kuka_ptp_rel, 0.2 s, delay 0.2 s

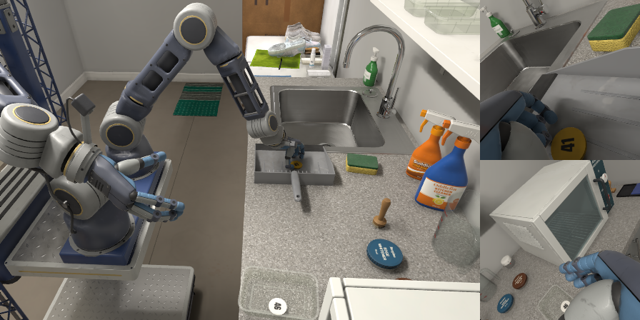R joints 19 -36 -31 140 45 34 19, 450 -296 343, 79 52 -32, 41 -84 -37, 81, tips 13 -10 103, 18 89 104, 3 90 105, -11 90 102. L joints 8 35 8 119 65 -26 -11, 730 187 14, 27 -19 -94, -56 -83 0, 34, tips 13 -8 92, 12 -71 93, 5 -37 62, -8 -34 55. Torso joints 551. Camera 587 -703 702, -4 79 -61, 100 5 0

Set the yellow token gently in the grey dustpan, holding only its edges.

L: PTP_REL {A1 -1.21, A2 -6.18, A3 -1.45, A4 0.69, A5 13.54, A6 1.67, A7 -13.80}
L: GRIP(47.6)
L: SET_thumb({thumb_x 0.4, thumb_y 9.7, thumb_z 8.8})
L: SET_index({index_x 0.5, index_y -11.1, index_z 9.2})
